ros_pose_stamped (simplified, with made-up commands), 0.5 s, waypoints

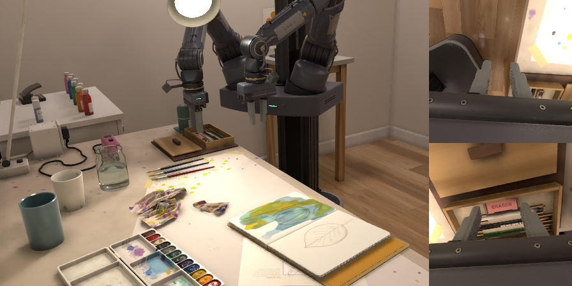R 562 -18 60, 0 0 -100, -58 -82 0, 57. L 522 197 95, -1 0 -100, 87 -48 0, 28. Base. Camera 1643 876 482, -75 -57 -33, -58 81 -8
right_pose: {position: {x: 0.5623, y: -0.0176, z: 0.0596}, orientation: {x: -0.953, y: 0.304, z: 0.000, w: 0.001}}
right_gripper: {position: 0.0571}
left_pose: {position: {x: 0.5216, y: 0.1966, z: 0.0948}, orientation: {x: 0.862, y: 0.507, z: -0.003, w: 0.001}}
left_gripper: {position: 0.0277}
base: {forward: 0.0000, left: 0.0000, turn_left: 0.000}

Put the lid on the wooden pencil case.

right_pose: {position: {x: 0.5922, y: -0.0323, z: 0.0625}, orientation: {x: -0.819, y: 0.574, z: 0.002, w: -0.001}}
right_gripper: {position: 0.0346}
left_pose: {position: {x: 0.5220, y: 0.2467, z: 0.0949}, orientation: {x: 0.862, y: 0.507, z: -0.003, w: 0.000}}
